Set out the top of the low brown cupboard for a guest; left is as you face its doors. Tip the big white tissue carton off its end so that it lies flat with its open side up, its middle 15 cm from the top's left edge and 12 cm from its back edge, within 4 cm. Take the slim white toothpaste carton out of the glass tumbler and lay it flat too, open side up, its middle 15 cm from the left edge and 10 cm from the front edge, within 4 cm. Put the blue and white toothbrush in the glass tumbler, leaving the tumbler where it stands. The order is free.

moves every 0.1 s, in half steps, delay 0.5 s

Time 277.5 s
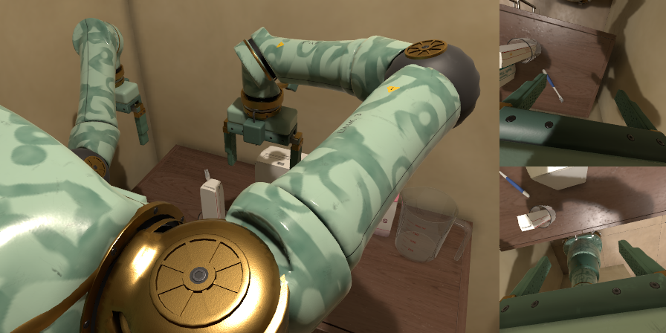C538 R504626405500600500591499459110e545553348 L426636447500600500408500540110e430608381

hold
R507486493
R520466483
R534444472 L499498498
R545430463
R550420459 L501498497
R552418458
R552418458
R550420459499500498500
R543430464
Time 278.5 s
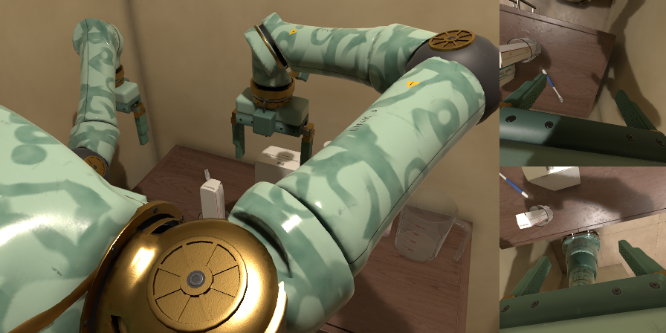C538 R509617401500600500591500459110e548549344 L426636447500600500408500540110e430608381

R534444472
R520466483
R507486493
hold
R500498500500500500500
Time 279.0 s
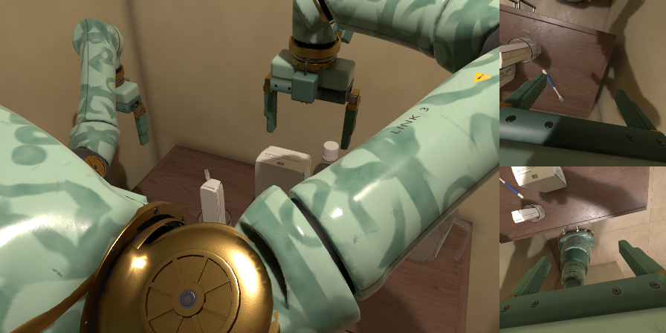C538 R522596390501600501591500459110e557537328 L426636447500600500408500540110e430608381

hold
L502498499500504500500
L510496505503516501500
L526490512506538499500
L544486517509562499500e494500506
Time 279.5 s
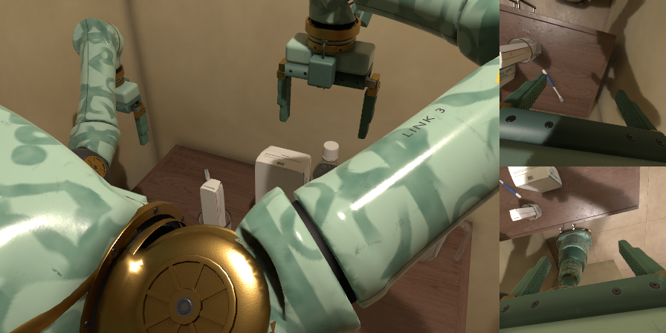C538 R526590387501600500591499459110e558534322 L426636447500600500408500540110e430608381

L561484519513586502500e491502508
L576486516514608503500e489504509
L589490511513626506500e489502509
L597496501512638509500e487502510
L600508487512646511500e486504508
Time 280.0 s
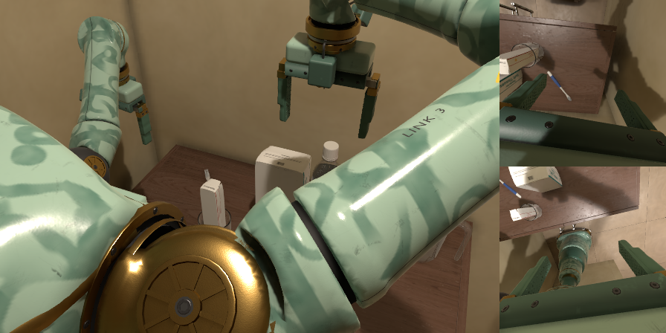C538 R526590387501600500591499459110e558534322 L428635449500600501415500552110e430608381

L596522473508650514500e486506508
L589536461504650514500e486506508
L576546455500642514500e485506507
L559554451496630512500e485506507
L542556450492614510500e485508507
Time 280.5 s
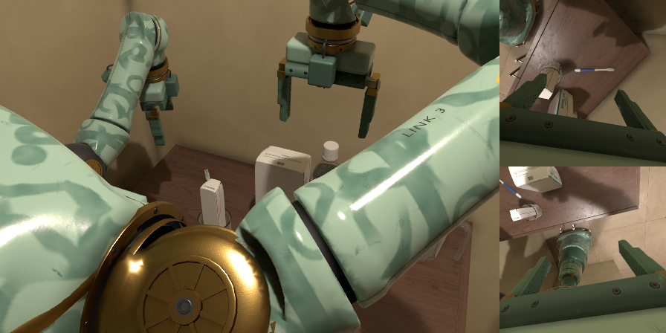C538 R526590387501600500591499459110e558534322 L450632452503599511500489599110e428608384

L529554451491596508500e486508504
L518546461492578505500e490506504
L510534470493556504500e492504503
L504522481495534503500
L501510490
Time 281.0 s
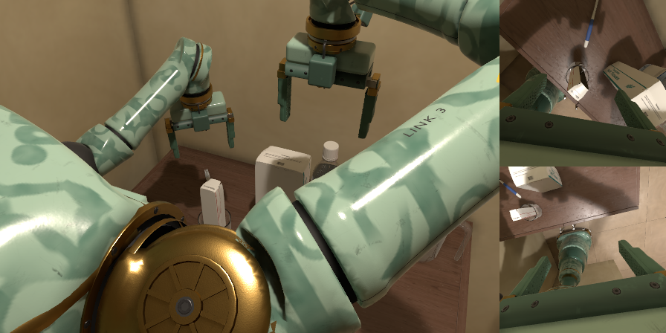C538 R526590387501600500591499459110e558534322 L471642442503600508597495524110e424609386

hold
L499498498499500498500
L500498500
L498500501500500500470
L497516499
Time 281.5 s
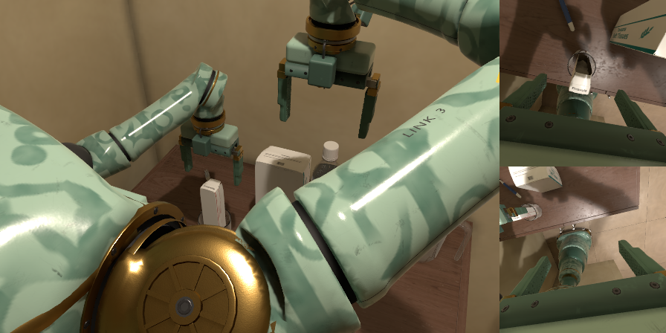C538 R526590387501600500591499459110e558534322 L476653433499600500592501460110e422610387

L497536499
L496550498
L494550499502500499500
L497544499
L499534498
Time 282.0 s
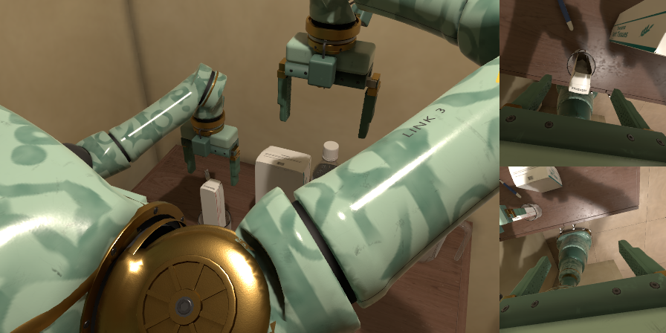C538 R526590387501600500591499459110e558534322 L476653433500600500592500460082e422610387

L499520498
hold
hold
L500498500500500500460
L500498500500500500460
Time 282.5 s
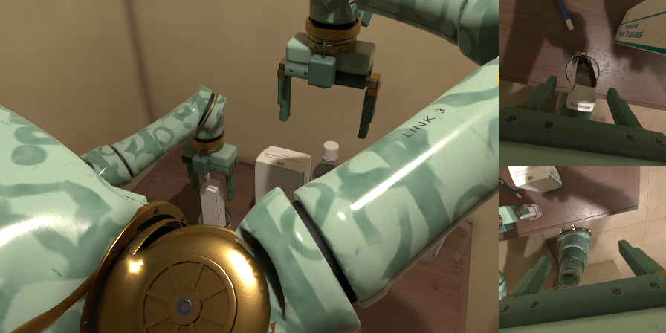C538 R526590387501600500591499459110e558534322 L475666433500600500592500460080e423613383

L500498500500500500460
L499500498500500500460
L499500498500500500490
L499500498500500500490
L499498498500500500490
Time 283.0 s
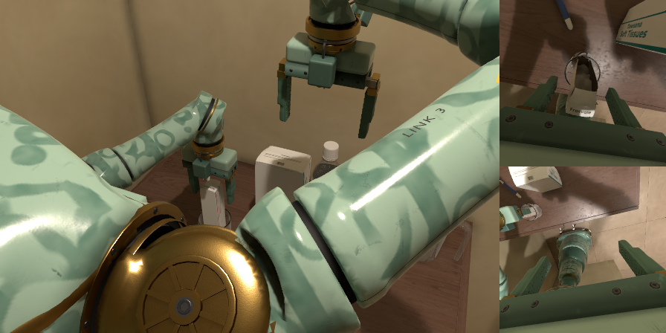C538 R526590387501600500591499459110e558534322 L475667433500600500592500460079e423613382

L500476500
L500446500e487494517
L500418500
L499404498
L499410498
L499428498
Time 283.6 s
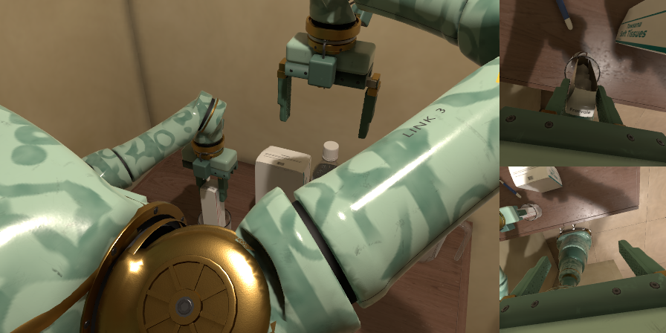C538 R526590387501600500591499459110e558534322 L475667433500600500592500460042e423613382

L500456500
hold
hold
L499496498
hold
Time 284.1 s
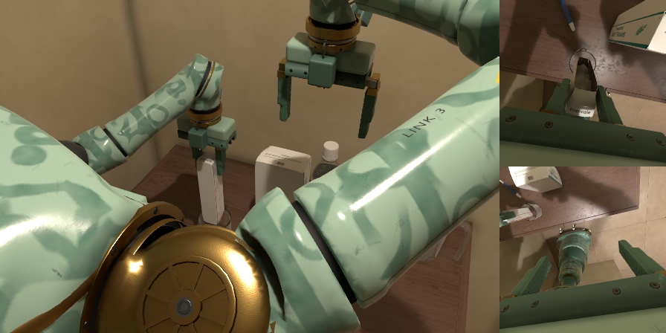C538 R526590387501600500591499459110e558534322 L475646433500600500592500460041e420610389

hold
hold
hold
L487500506509494499500
L472500515517490497500
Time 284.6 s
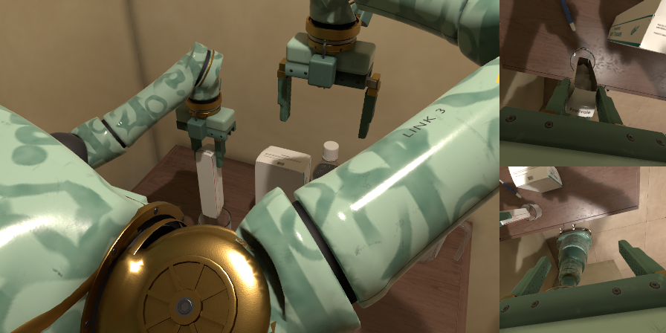C538 R526590387501600500591499459110e558534322 L475642433500600500592500460041e420608391

L457502522524486497500
L448502526530484495500e450542488
L446504527532482494500e448546481
L446506527530482495500e455544474
L446514527531482497500e462546465
L449522527533482496500e465546456
L450534526533480496500e468546445
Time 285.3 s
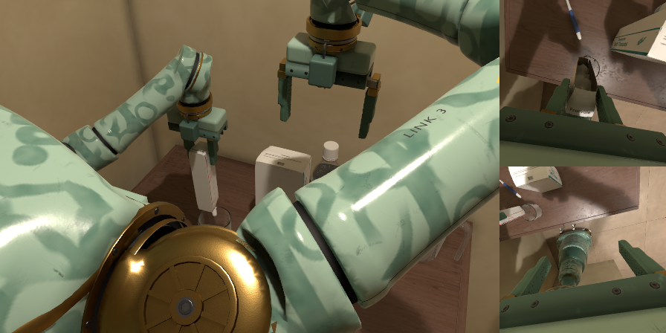C538 R526590387501600500591499459110e558534322 L470643436502599511594502466041e414613390

L451546523533480496500e469544439
L451560523532482494500
L453570522532482494500
L454574521533482496500
L456576520533482496500
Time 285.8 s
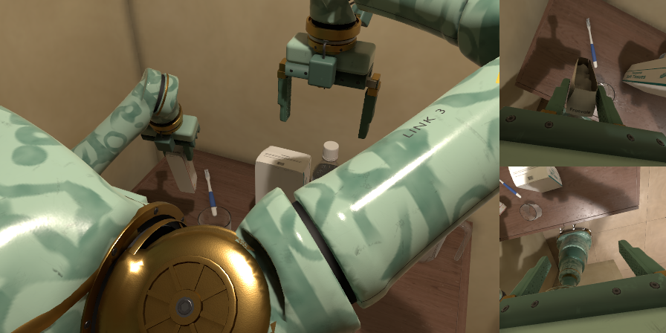C538 R526590387501600500591499459110e558534322 L456646443502591540598505483041e402626381

L461574517527486495500
L470570509520490497500
L484566493511494498500e489506483
L497564476e496504482
L505562462e500506477
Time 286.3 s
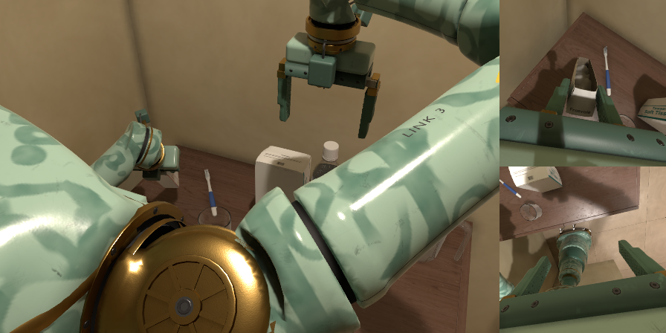C538 R526590387501600500591499459110e558534322 L443662450496575566600503502042e394636365

L505564452498500501500e502506473
L505566452e503506475
L506566456
L504562465
L503558470
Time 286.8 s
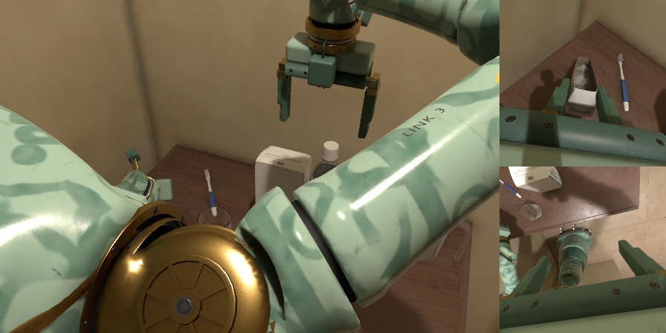C538 R526590387501600500591499459110e558534322 L436679452492564576599500511042e390638357

L502548477
L502536485
L501520494
L501506497
hold
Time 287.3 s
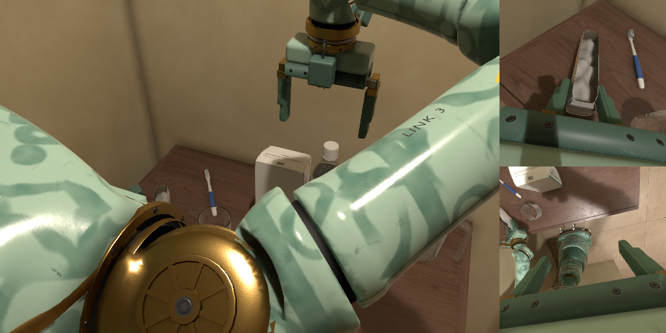C538 R526590387501600500591499459110e558534322 L438696440492563577599500511041e391640351

hold
L499506498497500499529
hold
hold
hold
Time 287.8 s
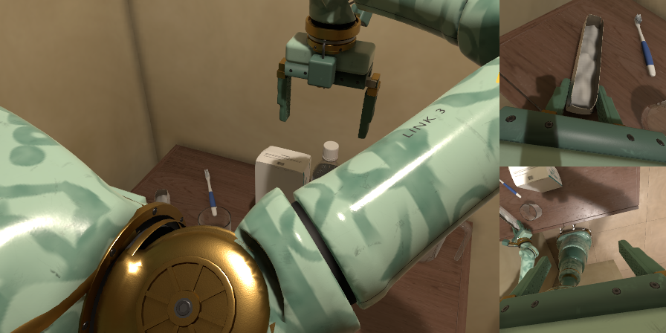C538 R526590387501600500591499459110e558534322 L438704437492563577599500511041e393639351

L501486497
L500468496
L499452494
L500440493
L501440494e487504487
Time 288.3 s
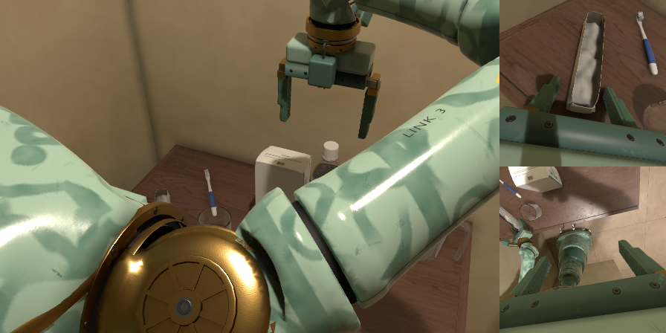C538 R526590387501600500591499459110e558534322 L438705437492564576599500511070e393639351

L500450496e489502493
L500466496
hold
L500496500
hold
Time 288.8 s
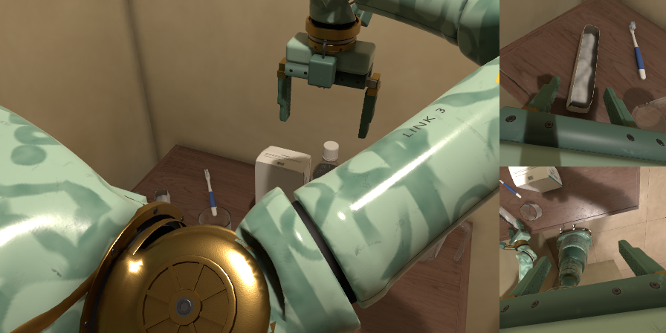C538 R526590387501600500591499459110e558534322 L438695436492564576599500511070e391640347

hold
hold
L498494504502500503500
L494488513507502507500
L492480521512504511500
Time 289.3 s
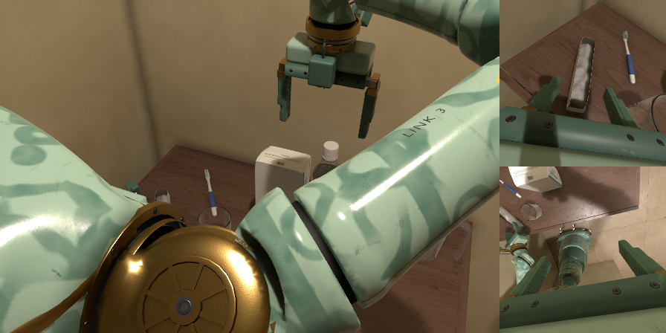C538 R526590387501600500591499459110e558534322 L438688435492564576599500511070e389641346

L489470531516506518500e503500508
L487460539520508525500e506498510
L486448546526510531500e506498513
L487436551530512538500e503496517
L488428552534512543500e504496518
L491416553537512548500e507496522
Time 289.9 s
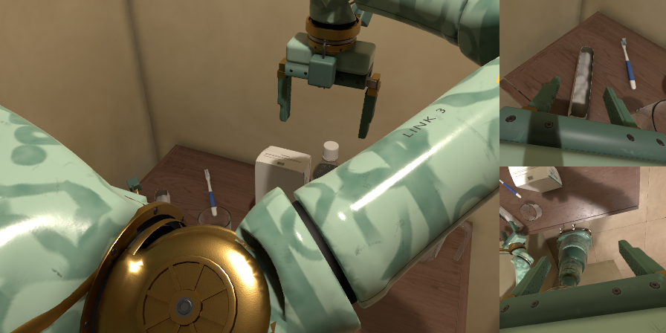C538 R526590387501600500591499459110e558534322 L437685438489559580599506509070e389640347

L497406552540512553500e506496525
L504396547544512560500e505494527
L512388542546510566500e506492529
L522384536547508572500e507492531
L533382527550506577500e508492532
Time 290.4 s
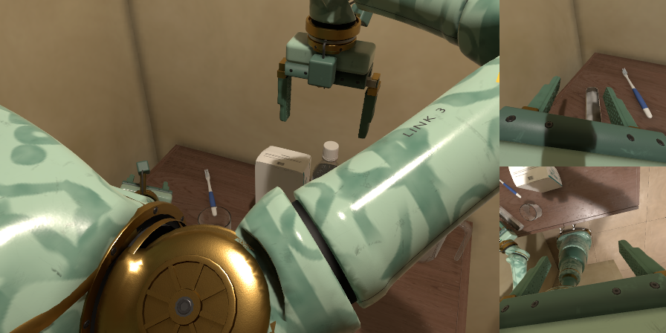C538 R526590387501600500591499459110e558534322 L434669452483531594593537504070e391640351

L546386516551504581500e507490534
L556392507553502585500e505488535
L564400498554498587500e506486536
L572414491555494588500e506486536
L580430485558492589500e506484536
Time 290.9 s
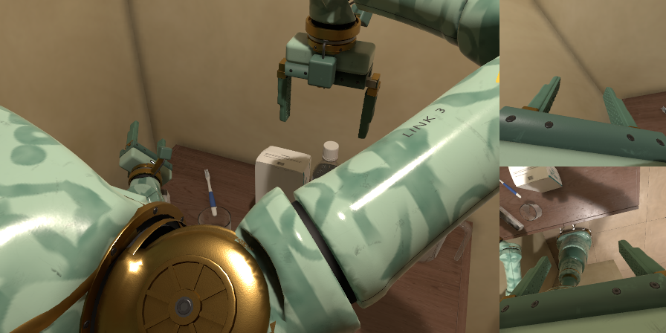C538 R526590387501600500591499459110e558534322 L437640463489482598557579521070e393638358

L587446484559488591500e505482539
L587464484560486592500e504482537
L584484483562484591500e505482535
L580502488562482588500e505480535
L574516494563480586500e504478537
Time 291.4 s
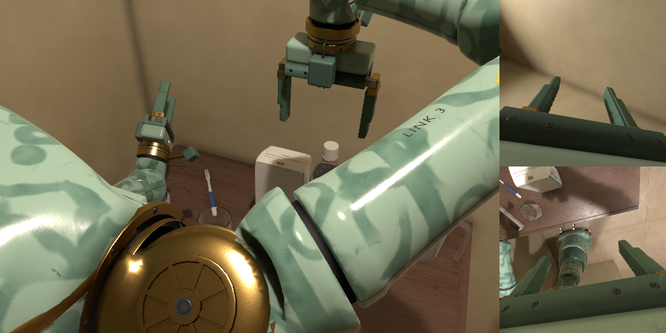C538 R526590387501600500591499459110e558534322 L454614464520441578488577562070e395635367

L564528500563480583500e503478536
L553538509562480581500e503480531
L541544517562480577500e503480531
L529548524560482573500e502478529
L519550531558484570500e503478527
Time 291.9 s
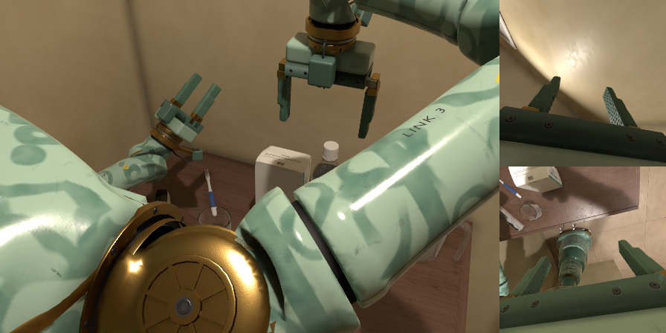C538 R526590387501600500591499459110e558534322 L474608460560438551442511581070e397630376

L509548534556484567500e501480525
L502546537552486562500e502482522
L495540538549488556500e501482521
L489534540546490551500e503482520
L486528537541490547500e502482518
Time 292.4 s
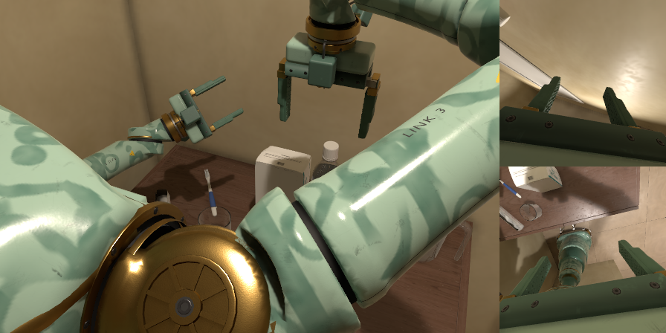C538 R526590387501600500591499459110e558534322 L488619464589472537456423546070e399624384

L484524536536492543500e501486513
L484520531532494537500e501488513
L485516528526494531500e500490512
L487510525521496527500e501490509
L488506519517496520500e501492506
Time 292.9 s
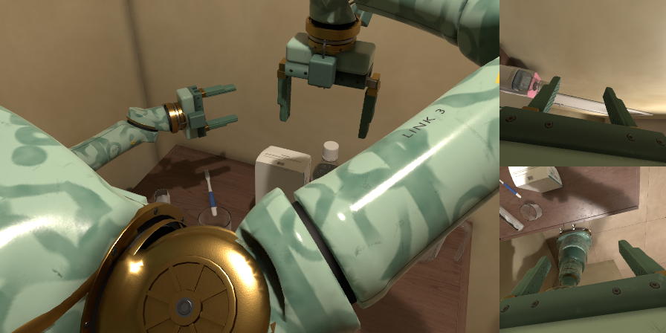C538 R526590387501600500591499459110e558534322 L487631474591502541502400500070e400619390

L491504512511498514500e502494503
L496502505e501496502
L498500501501500502500
hold
hold
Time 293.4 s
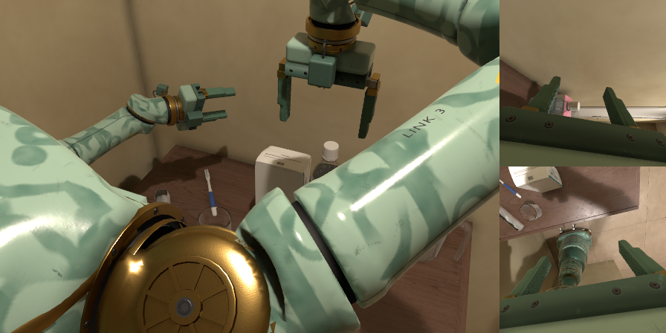C538 R526590387501600500591499459110e558534322 L484635482586517548532409475070e400616394

hold
hold
hold
L501498497
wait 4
R499502498 L499498498
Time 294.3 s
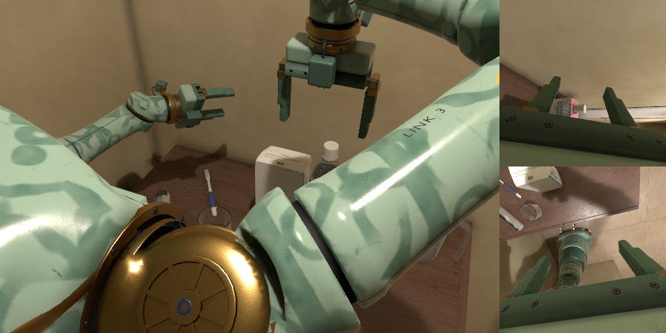C538 R526590387501600500591499459110e558534322 L483636484585519549537411472070e400615394

R499504498
R500508500e500510500 Le494512501
R500510500e501516502
R500512500e503518501 Le492518503
R499514498e503516501 Le492518503
R499518498e503520501 Le492522503
R499520498e503522501 Le490522504
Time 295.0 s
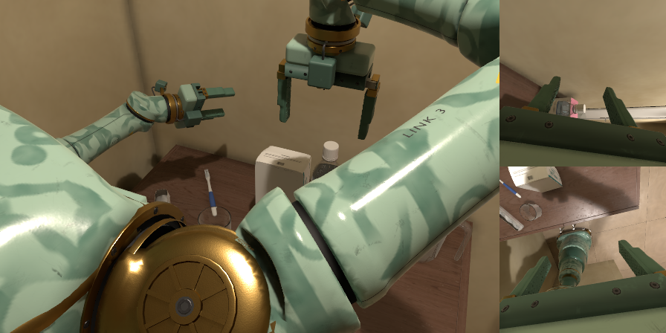C538 R526590387501600500591499459110e558534322 L483635483585519549537411472070e400615394

R499522498e503524501 Le489524505
R499526498e503528501 Le490526506
R500528500e503530501 Le490528506
R500530500e504532502 L500496500e490530506
R500530500e504534502 Le491532508
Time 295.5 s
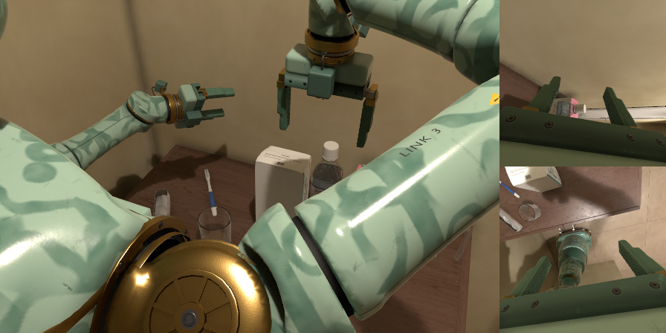C538 R526594387501600500591499459110e559539322 L483635483585519549537411472070e398620395

R499532498e504536502 L499496498e491534508
R499536498e504538502 Le492534510
R499538498e504540502 Le493536511
R500538500e505542504 Le493536511
R500540500e505544504 Le494536513
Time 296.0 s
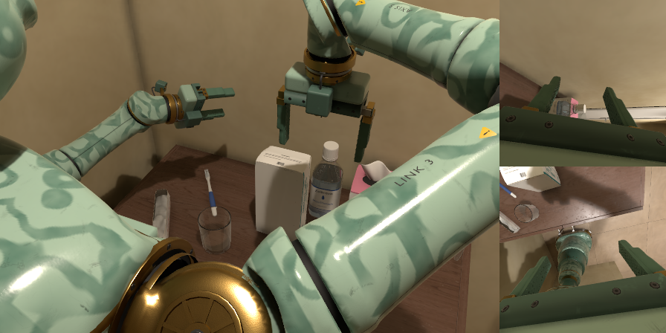C538 R526602387501600500591499459110e559546323 L483635483585519549537411472070e396628396

R500542500e507544503 Le494536513
R500544500e507544503 Le495536515
R500544500e508546505 Le496536517
R499544498e508548505 Le496536517
R499546498e508548505 Le499536517
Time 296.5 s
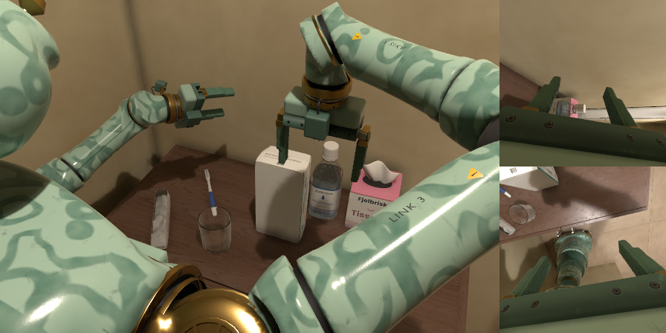C538 R526612387501600500591499459110e561557324 L483635483585520549537411472070e393637399

R499546498e508548505 Le499534517
R499546498e509548506 Le499534517
R500546500e509546506 Le500532519
R502542499e508544505 Le500532519
R501540497e509544506 Le498530520
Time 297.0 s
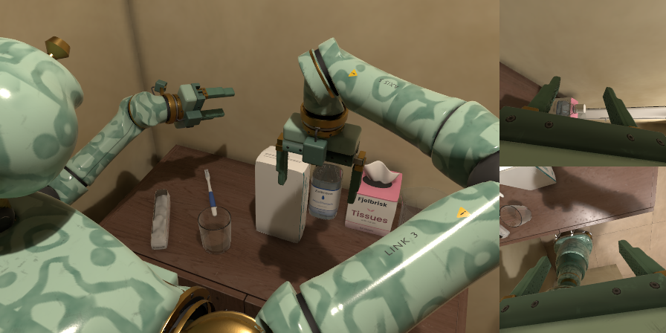C538 R526624387501600500591499459110e562569325 L483635483585520549537411472070e392647403

R499538498e507544507 Le501530521
R499540498e507544507 Le501530521
R500542500e507546507 Le502530522
R500542500e508546509 Le502530522
R500542500e510548508 Le502528522
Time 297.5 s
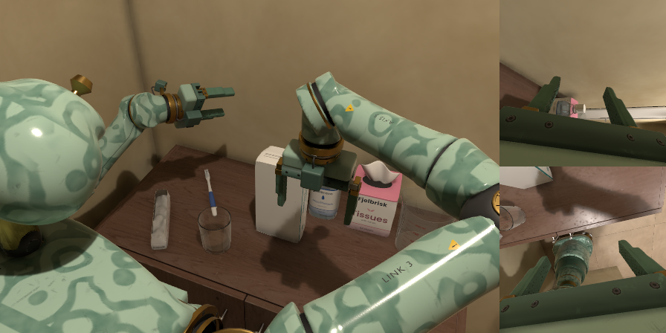C538 R526636387501600500591499459110e565582326 L483635483585519549537411472070e392656408

R499538498e510544508 Le500526523
R499540498e510544508 Le501526525
R499542498e510546508 L499500498e503528524
R500542500e511548510 Le504526526
R499540498e510546508 Le504524526
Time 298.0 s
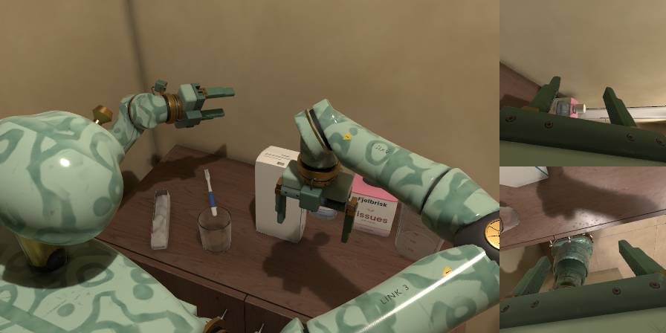C538 R526648387501600500591499459110e567594328 L483635483585519549537411472070e393664414

R499538498e510544508 Le504524526
R499536498e508544509 Le504522526
R499534498e509544511 Le504522526
R500532500e508542509 Le505522527
R499530498e508540509 Le506520525
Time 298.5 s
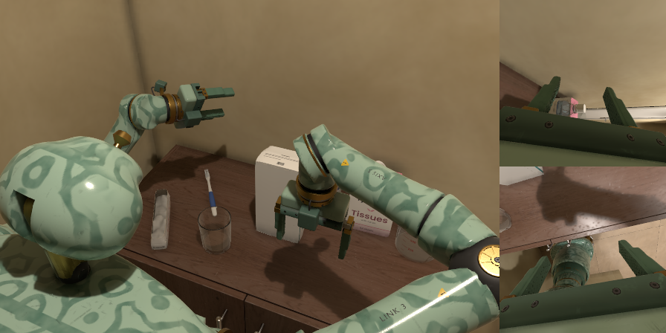C538 R526659387501600500591499459110e570606330 L483635483585519549537411472070e393671421

R499528498e508536509 L500500500e505516520
R501526497e507532507 Le503512517
R501524497e506528506 Le502512515
R499522498e504526507 Le504512514
R499518498e504524507 Le503510512
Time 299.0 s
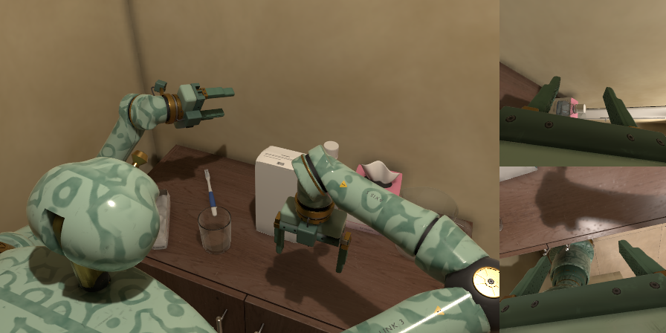C538 R526668387501600500591499459110e572618332 L483635483585519549537411472070e395676428

R499516498e504522507 L499500498e502508511
R499514498e503518505 Le501508509
R499512498e504514502
R500508500e504512502 L500502500
R500506500e502510503
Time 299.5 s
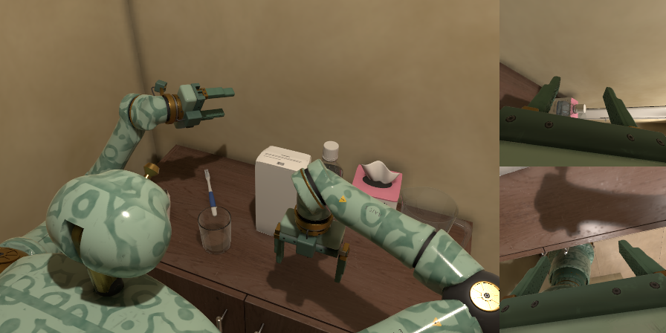C538 R526675387501600500591499459110e574626333 L483635483585519549537411472070e396680433

R499504498
hold
hold
L497512499495498508468e484488508
L493528500489498516500e471474514
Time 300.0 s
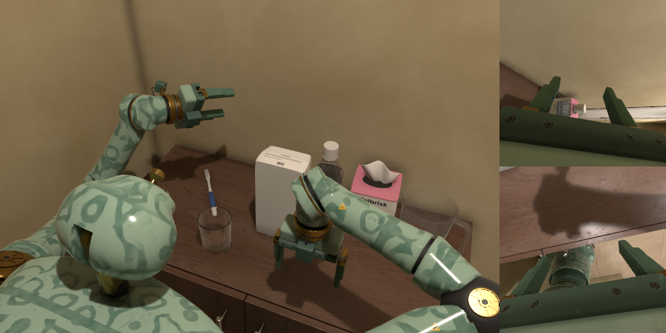C538 R526679387501600500591500459110e575631334 L483635483585519549537411472070e397681435

L491542501484498524500e472466512
L490548499482498528500e474460511
L488552500481498531500e474454511
L487554501480498532500
L484552501480498532500
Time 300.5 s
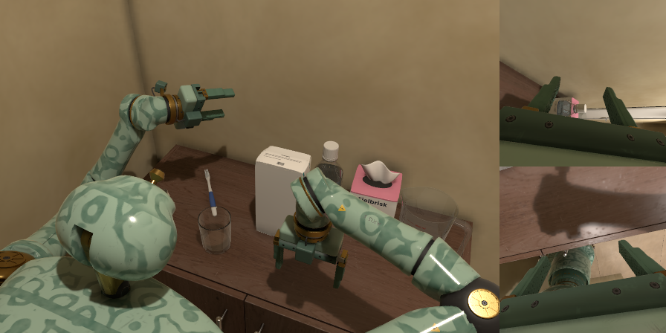C538 R526679387501600500591499459110e575632335 L483636483584522549538412473066e395680435

L485552498480498532500
L486550500480498532500
L486550500480496532500
L486550497480496532500
L486550497480498532500
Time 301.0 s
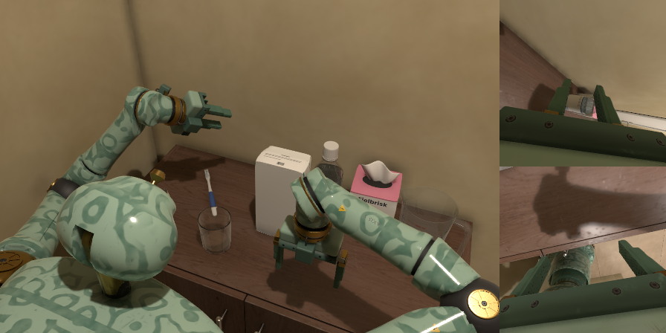C538 R526679387501600500591499459110e575632335 L480649484574549545560421488038e389670439

L485550498479498530500e514460503
L483548499479498530500
L482546497480496532500
L483546496480496532500
L483546496481498531500
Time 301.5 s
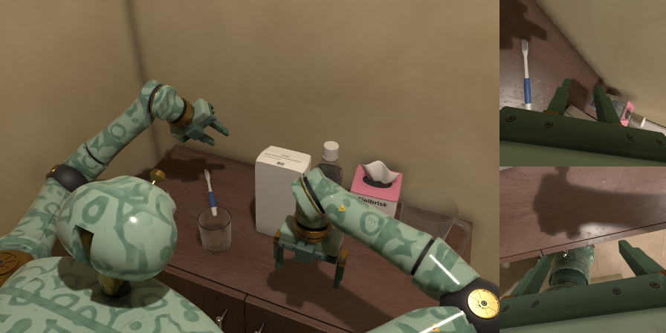C538 R526679387501600500591499459110e575632335 L476663484555576535580440503038e391661440

L483546496481498531500
L483544496481496531500
L485540498481496531500
L487532498484498524500
L491524496489500516500
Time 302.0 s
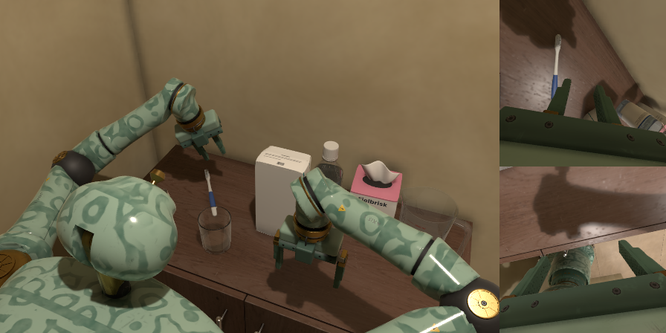C538 R526679387501600500591499459110e575632335 L472677483530593519593467514038e397653440

R499498498 L493512497495500510500
hold
hold
hold
L497524499
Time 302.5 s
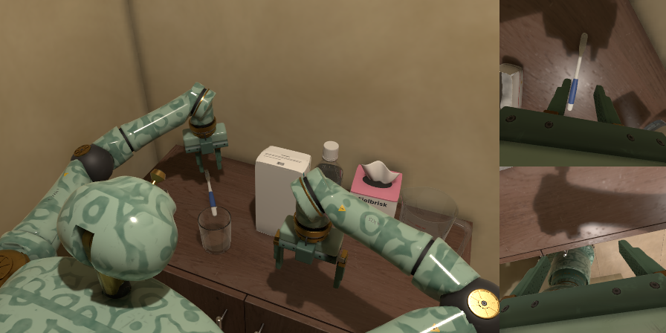C538 R526679387501600500591499459110e575632335 L468688483504600503598495519038e410648438

L497550499
L497562502500498500500
L498560501
L499550498
L499538498
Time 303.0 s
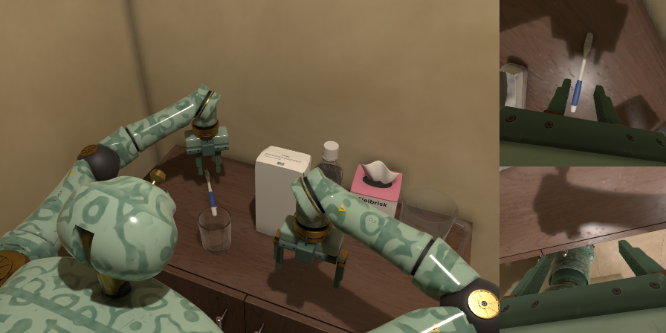C538 R526679387501600500591499459110e575632335 L468690483499600500598500519038e413647437

L497520499
hold
hold
L499504498500500500462
hold
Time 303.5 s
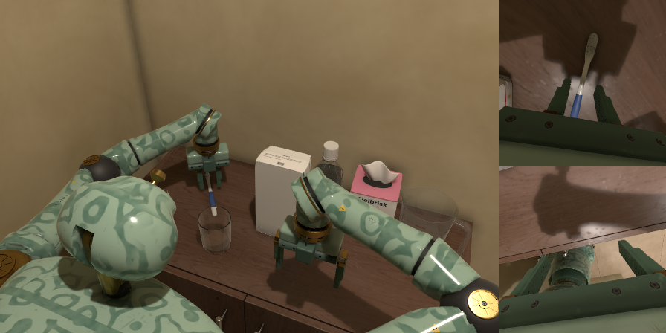C538 R526679387501600500591500459110e575632335 L467705483499600500598501520038e411656438

hold
hold
L499500498
L499482498
L499462498
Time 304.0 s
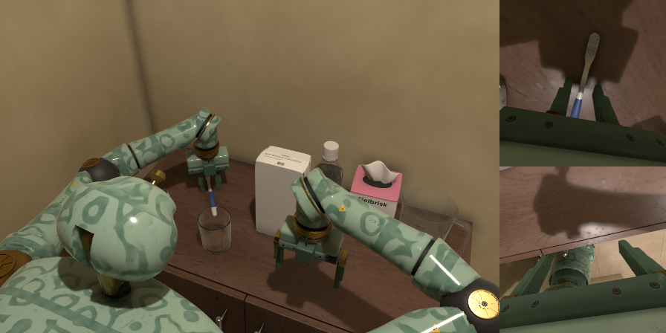C538 R526679387501600500591500459110e575632335 L467707483500600501598500520018e410658438

L499450498
L500454500
L500474500
L500490500
hold
